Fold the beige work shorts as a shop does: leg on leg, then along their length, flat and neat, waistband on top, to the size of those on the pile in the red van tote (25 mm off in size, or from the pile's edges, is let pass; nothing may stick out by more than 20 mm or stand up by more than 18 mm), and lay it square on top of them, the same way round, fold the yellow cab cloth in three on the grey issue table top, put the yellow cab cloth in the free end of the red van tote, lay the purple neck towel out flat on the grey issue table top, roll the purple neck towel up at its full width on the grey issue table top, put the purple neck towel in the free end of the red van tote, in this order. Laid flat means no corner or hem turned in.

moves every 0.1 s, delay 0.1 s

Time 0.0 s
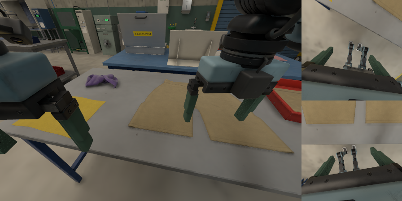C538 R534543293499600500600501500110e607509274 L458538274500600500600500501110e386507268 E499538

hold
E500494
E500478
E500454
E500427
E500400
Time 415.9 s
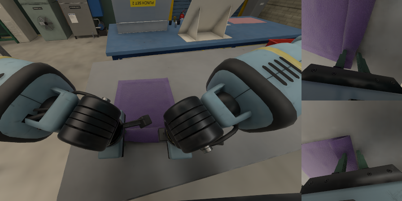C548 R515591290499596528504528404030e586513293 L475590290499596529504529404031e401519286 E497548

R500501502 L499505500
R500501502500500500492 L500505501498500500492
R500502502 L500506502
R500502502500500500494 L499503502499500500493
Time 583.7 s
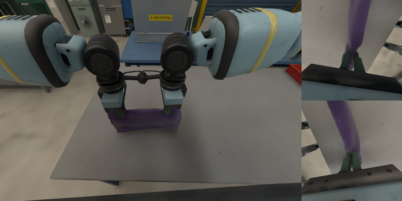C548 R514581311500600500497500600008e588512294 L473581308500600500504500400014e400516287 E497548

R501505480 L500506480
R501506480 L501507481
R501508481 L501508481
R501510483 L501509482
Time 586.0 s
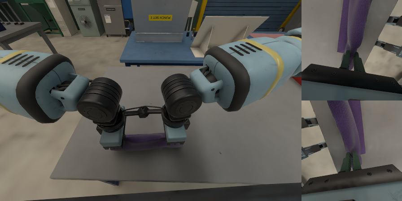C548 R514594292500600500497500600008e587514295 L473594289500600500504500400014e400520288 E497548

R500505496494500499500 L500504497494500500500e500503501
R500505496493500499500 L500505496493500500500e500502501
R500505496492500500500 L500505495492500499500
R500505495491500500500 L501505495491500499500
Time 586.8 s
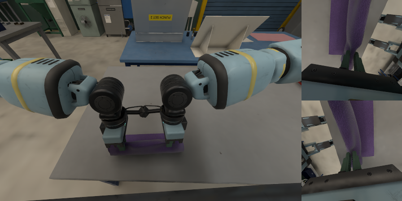C548 R514598288501597476497524597007e588522297 L474598285501597477504477403013e400525289 E497548

R500507496489500499500 L500507496488500499500
R500507496488500499500 L500507496488500499500
R500507496487500500500 L501508496488500500500
R500507496487500500500 L501507496487500500500
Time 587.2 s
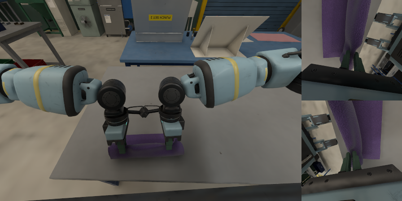C548 R514601286501591460497540591007e587527298 L474601284502592460503460408013e400531290 E497548

R500507496487500499500 L500507497487500500500
R500507496488500499500 L500507497487500499500
R500507497488500499500 L500507497488500499500e506513503
R500506498488500499500 L500507497488500499500e506511503
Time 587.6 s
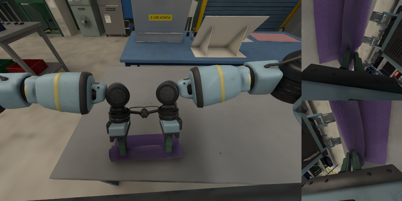C548 R514604285502582443497557582007e585535300 L474605282502582443503443418013e402538292 E497548

R500506500489500499500 L500507499489500500500e507512503
R500507502490500500500 L500507502490500500500
R500506504491500500500 L500506505491500499500
R500507505492500499500 L500506506492500499500
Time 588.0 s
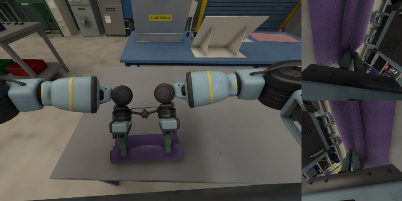C548 R514607285502572431497569572007e583542301 L474607283503573431503431428013e405543293 E497548

R500506507493500499500 L499506507493500500500
R500506507494500500500 L499507507494500500500
R500506509495500500500 L499507508496500500500
R500506509497500499500e493504501 L499507508497500501500
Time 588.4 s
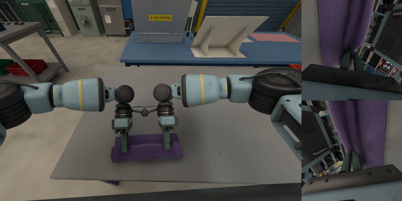C548 R514609288502565424497576565007e580547301 L474609286504565424502424435013e408548294 E497548

R500506508498500499500e493502501 L499506508
R500505507499500500500 L500505507499500500500
R500504505499500500500
L500502502
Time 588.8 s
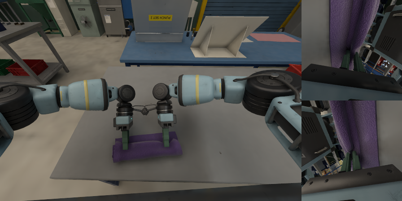C548 R514611291502561421497579561007e577549302 L474611289503562422502422438013e410551295 E497548

hold
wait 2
R501502502
R501500502 L500500502
R501498503 L500499503
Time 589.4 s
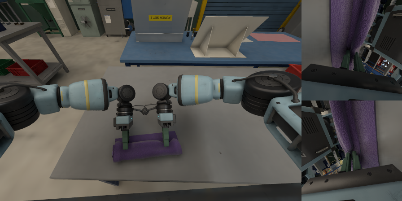C548 R514610291502561421497579561007e576549302 L474611289503562422502422438013e411551295 E497548

R500497504 L499498504
R500498505 L499498503
R500499505 L500499503
R500500507 L500500504
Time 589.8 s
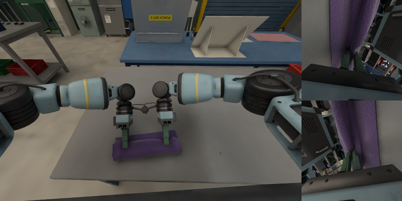C548 R514609292502561421497579561007e576548302 L473610290503562422502422438013e411550294 E497548

R500501509 L500501505
R500502509 L500501505
R500502508 L500502504
R499503507 L500502503
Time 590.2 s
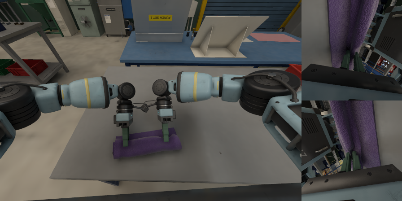C548 R514609296502561421498579561007e575549302 L473611292503562422503422438013e412551295 E497548

R499504506 L499502503
R500505505 L499503504
R500505505 L500503503
R500505504 L500503502500501500500
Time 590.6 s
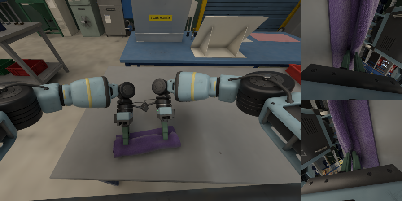C548 R514610298502561421497579561007e573550302 L473611293503562422503422438013e412551295 E497548

R500506504 L500503502
hold
R501504501
hold
